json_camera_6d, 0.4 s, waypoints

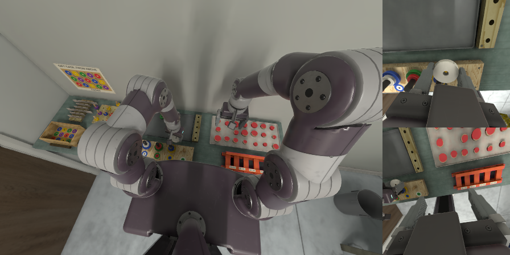R 168 -16 637, 0 48 88, 99 14 -8, 94. L -90 58 845, -1 47 88, 92 34 -18, 53. Base. Camera 871, 0 -48 -88
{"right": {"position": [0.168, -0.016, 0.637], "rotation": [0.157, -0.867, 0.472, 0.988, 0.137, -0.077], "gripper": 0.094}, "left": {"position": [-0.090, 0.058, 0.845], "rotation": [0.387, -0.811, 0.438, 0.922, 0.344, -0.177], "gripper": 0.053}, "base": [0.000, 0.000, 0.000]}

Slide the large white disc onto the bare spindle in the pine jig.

{"right": {"position": [0.169, -0.016, 0.637], "rotation": [0.157, -0.868, 0.471, 0.988, 0.137, -0.076], "gripper": 0.094}, "left": {"position": [-0.031, 0.090, 0.823], "rotation": [0.387, -0.810, 0.441, 0.922, 0.340, -0.185], "gripper": 0.043}, "base": [0.000, 0.000, 0.000]}
